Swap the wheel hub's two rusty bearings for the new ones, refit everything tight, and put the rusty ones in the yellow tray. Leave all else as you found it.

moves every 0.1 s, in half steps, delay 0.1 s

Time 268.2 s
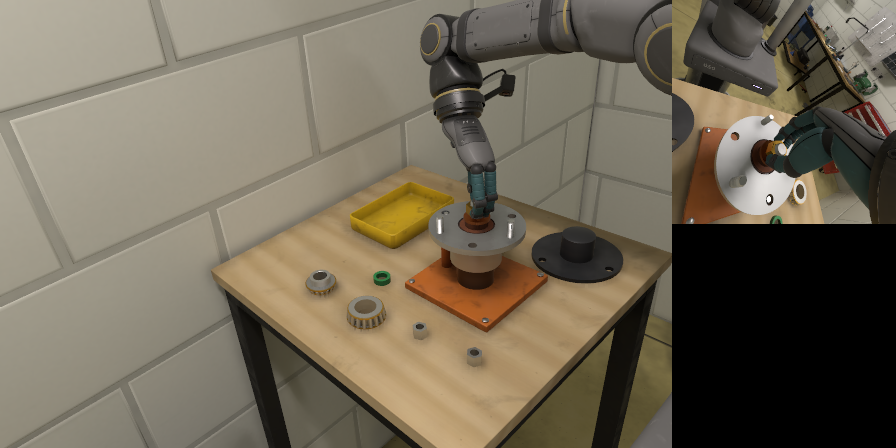C531 R536592411499600501515501401017t515525604i520555605m505555604e573534373

Rt500502500i500499500m500499500
R499498498500514500500t500499500i500501500m500501500
R499500498500558500500t500498500i500501500m500501500
R500500500500604500500t499498500i499502500m500502500
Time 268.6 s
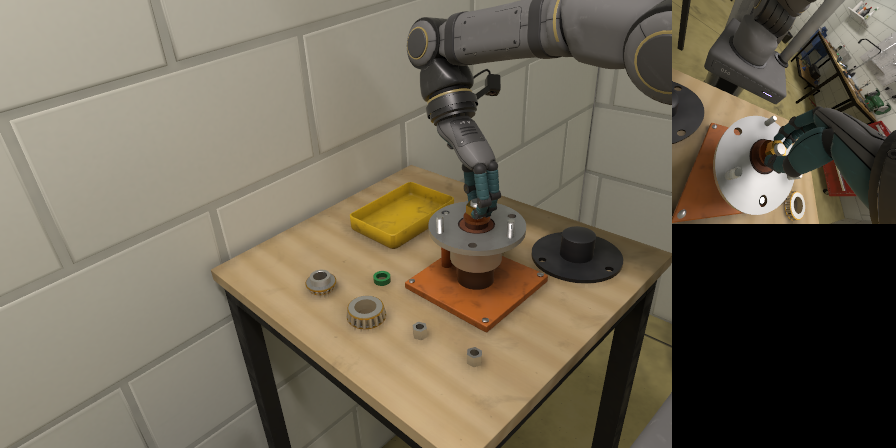C531 R535592411499600501504501400022t515522604i521557605m506556605e574534373

R501500502499632498500t499498500i499502500m500503500
R503498501499644498500t499495500i500505500m500506500
R503498501499644498500t498494500
R502498499500646500500t498494500
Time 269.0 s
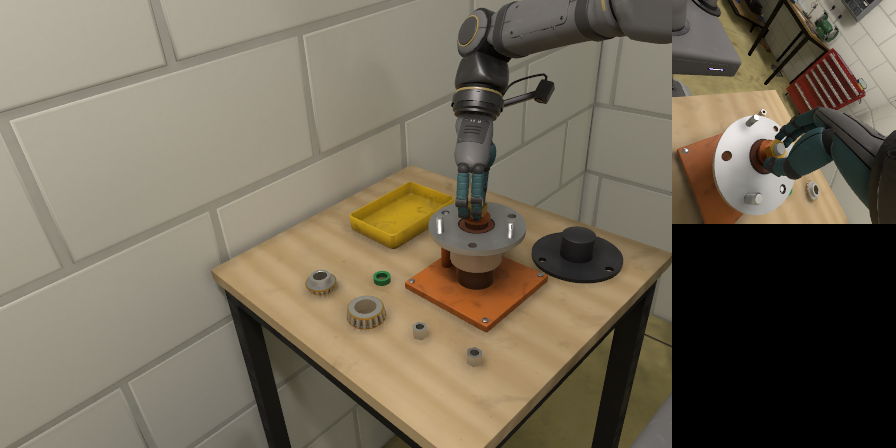C531 R535592411501600501438501422030t514518604i520561605m506561605e584525366

R501498502498644501500t499498500i500502500
R501498502498644501500
R501500502500642500500
R503500501500638500500
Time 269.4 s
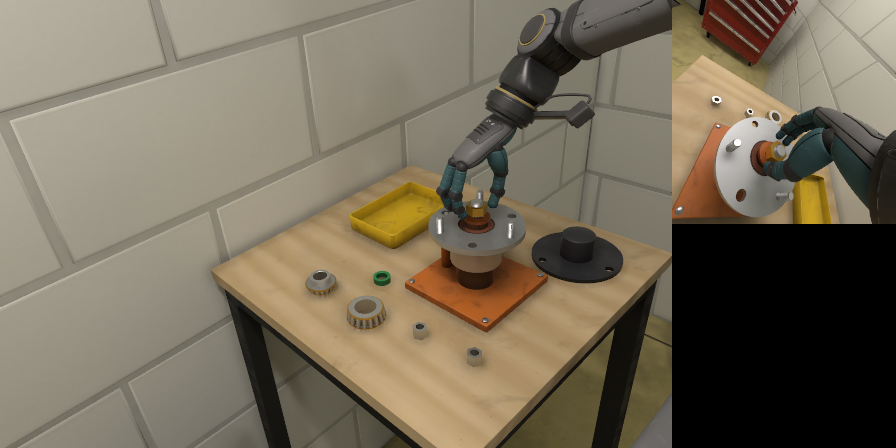C531 R536592411501600499400501494034t513516604i520563605m506562605e599518353

R501500502503626501500
R499498503501614502500
R497496502502600503500
R497496502501592502500
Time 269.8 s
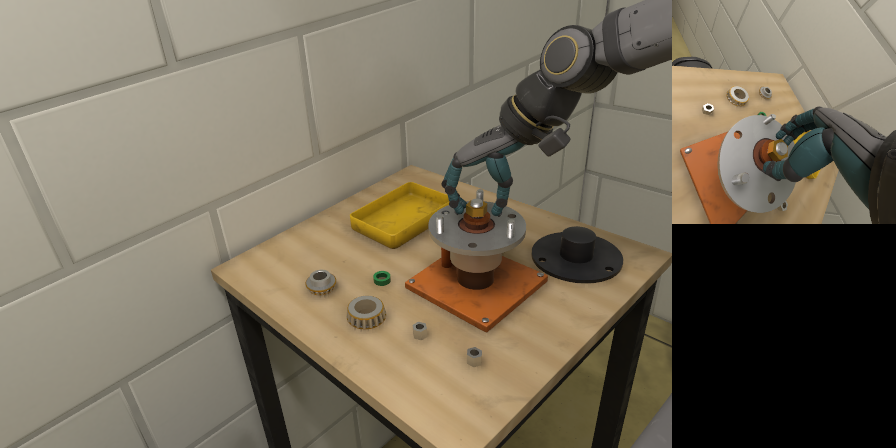C531 R536592410501600499423501563034t513516604i520563605m506562605e609517345

R497498502501592502500
R499500503500598500500
R499500503500614500500
R501498504503616501500t499504500i500496500m500497500
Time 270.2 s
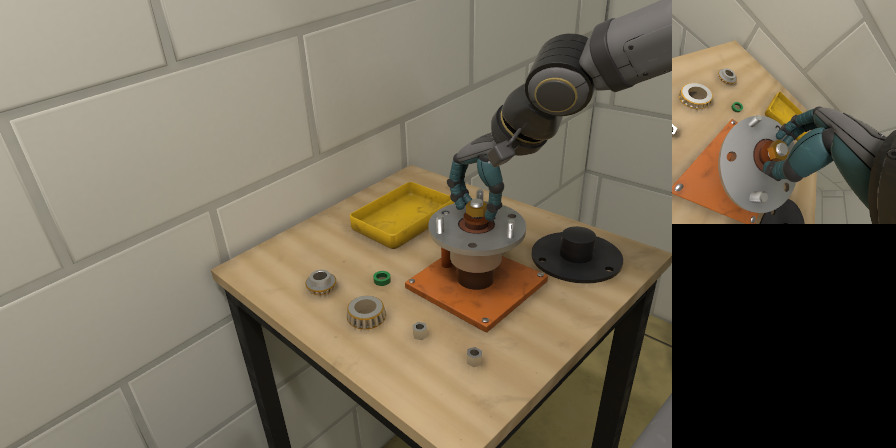C531 R536592410501600498469502595034t513516604i520563605m506562605e606517342

R499496506504586499500t499510500i500491500m500492500
R499496506503548501500t500506500i500495500m500496500
Rt501507499i499497499m500497499
R501500502500494500500t501511497i499495498m500496498
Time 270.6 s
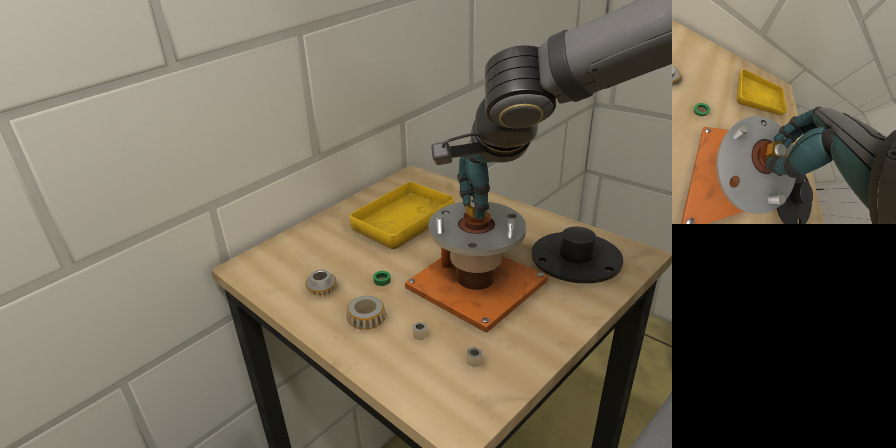C531 R536592411500600500498500600022t513523604i520557605m506557605e601517346

R501500502500452500500t501512496i499494498m500495498
R501500502500412500500t501510497
R501498502499392503500t500510497
R502498503501394502500t500512496i499494498m499494498
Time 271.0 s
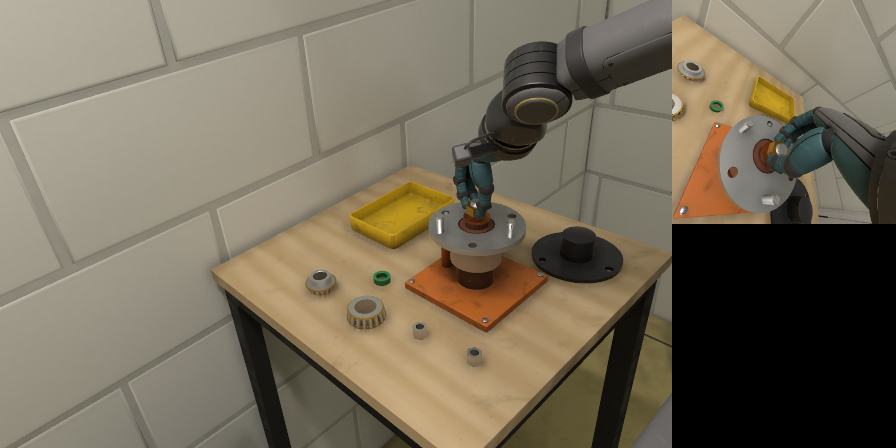C531 R536592410501600499455501589018t514525604i520555605m506556604e606517342

R501498504501404502500t499514496i499493499m499493498
R501498504501410502500
R501498504501408502500t499515495i499492498m500492497
R501498504499402503500m500492498
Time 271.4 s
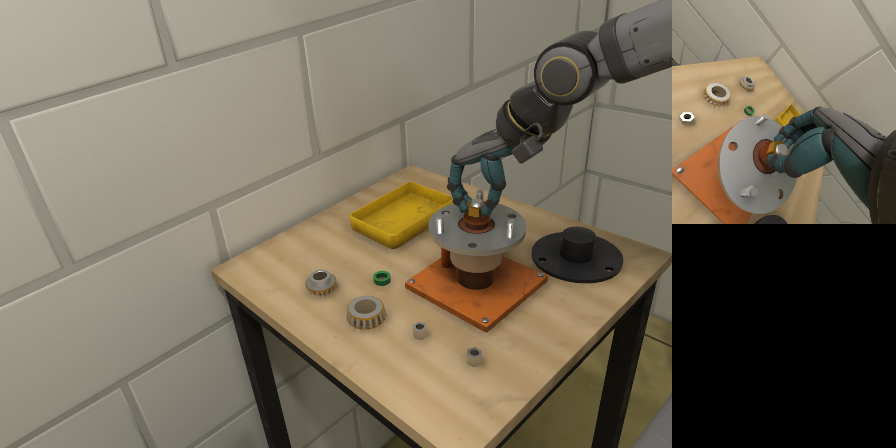C531 R536592410501600499420501559017t514525604i520555605m505556604e609517344

R501498504499388503500
R498498504499372503500
R498498504499360503500
R498498504499356503500
